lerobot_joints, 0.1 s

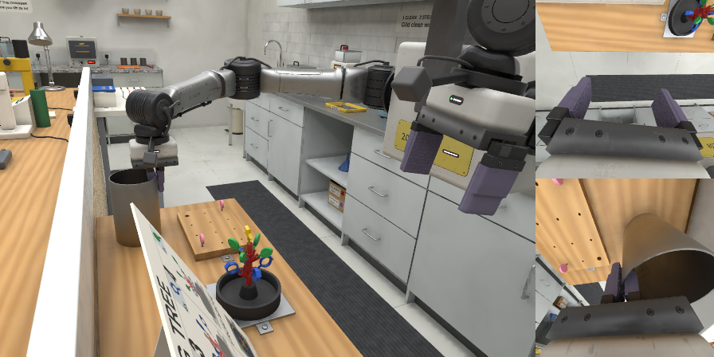R joints 91 34 -98 74 -87 84 -51, 636 -239 973, 0 0 -100, 100 0 0, 6. L joints 101 68 -74 129 -76 100 54, 388 296 1159, 16 -7 -99, -16 -99 4, 94. Torso joints 320. Camera 728 566 1306, -39 -85 -37, -92 40 4
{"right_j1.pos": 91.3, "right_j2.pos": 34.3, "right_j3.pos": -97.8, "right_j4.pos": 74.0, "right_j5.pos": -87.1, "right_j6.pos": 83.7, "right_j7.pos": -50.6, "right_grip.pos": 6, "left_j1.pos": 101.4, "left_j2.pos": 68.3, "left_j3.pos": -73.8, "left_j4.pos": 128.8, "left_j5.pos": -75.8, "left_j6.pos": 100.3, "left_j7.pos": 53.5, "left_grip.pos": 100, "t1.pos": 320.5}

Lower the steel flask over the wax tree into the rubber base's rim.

{"right_j1.pos": 92.4, "right_j2.pos": 34.1, "right_j3.pos": -97.4, "right_j4.pos": 74.7, "right_j5.pos": -86.5, "right_j6.pos": 84.9, "right_j7.pos": -49.8, "right_grip.pos": 0, "left_j1.pos": 101.4, "left_j2.pos": 68.2, "left_j3.pos": -73.9, "left_j4.pos": 128.6, "left_j5.pos": -75.9, "left_j6.pos": 100.3, "left_j7.pos": 53.5, "left_grip.pos": 100, "t1.pos": 320.7}
